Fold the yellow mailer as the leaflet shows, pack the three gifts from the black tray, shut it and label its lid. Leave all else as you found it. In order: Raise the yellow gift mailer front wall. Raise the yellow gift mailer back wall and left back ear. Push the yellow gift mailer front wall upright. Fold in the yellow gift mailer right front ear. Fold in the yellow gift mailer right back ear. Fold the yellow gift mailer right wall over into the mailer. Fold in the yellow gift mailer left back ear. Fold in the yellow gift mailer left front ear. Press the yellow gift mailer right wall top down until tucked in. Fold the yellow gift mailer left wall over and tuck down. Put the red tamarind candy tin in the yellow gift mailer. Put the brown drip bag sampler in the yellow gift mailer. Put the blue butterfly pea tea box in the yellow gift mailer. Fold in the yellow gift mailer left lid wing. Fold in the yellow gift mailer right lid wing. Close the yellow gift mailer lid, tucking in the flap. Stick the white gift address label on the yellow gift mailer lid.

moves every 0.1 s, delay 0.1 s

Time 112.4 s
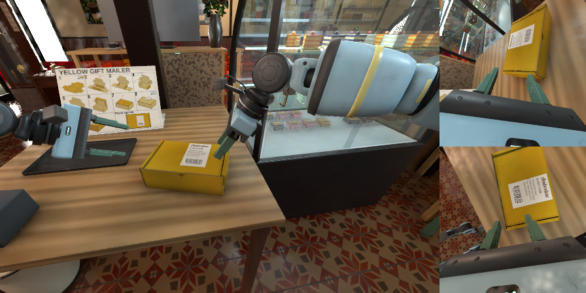C534 R500562341450587508514500599058e589519291 L436559345566553554491577436060e365543248

R533484488500500500500
R511495495
hold
hold
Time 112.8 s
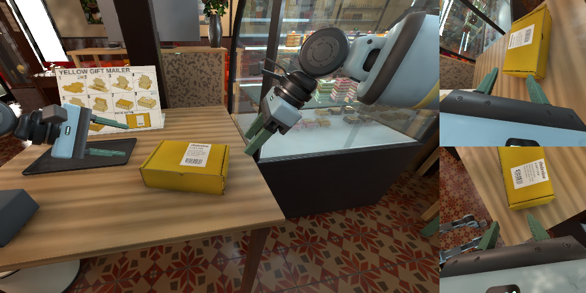C534 R514555336450586507514500599059e602517284 L436559345566553554491577436060e365543249

hold
hold
hold
L501500500
L501500500
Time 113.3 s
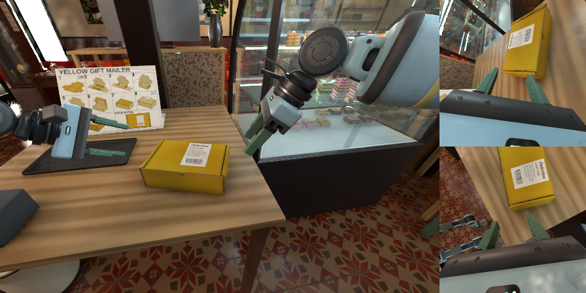C534 R514555336450587507514500599059e602517284 L436559345566553554491576436060e365543248

hold
hold
hold
hold
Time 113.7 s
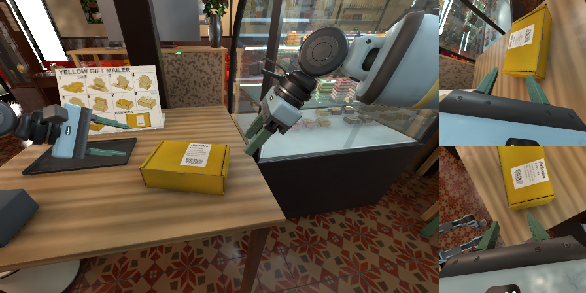C534 R514555336450587507514500599059e602517284 L437559345566553554491577436060e365543249

hold
hold
hold
hold
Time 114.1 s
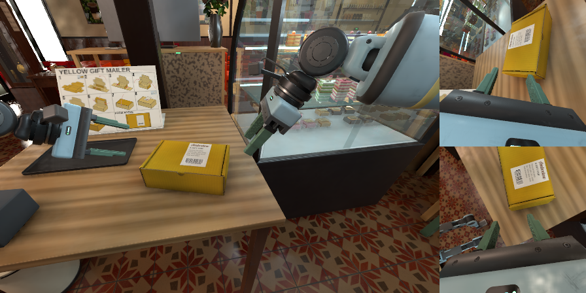C534 R514555336450587507514500599059e602517284 L437559345566553554491576436060e365543249

done
